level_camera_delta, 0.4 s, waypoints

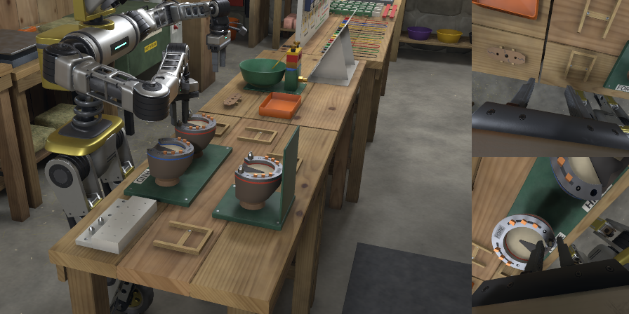R -159 647 1548, 0 100 0, -85 0 -53, 26. L -49 590 1931, 0 100 0, -34 0 -94, 60. Base. Camera 1653, 1 44 90, 100 -2 0

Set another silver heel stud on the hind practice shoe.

R497468476500495500500 L500500500 B500500500
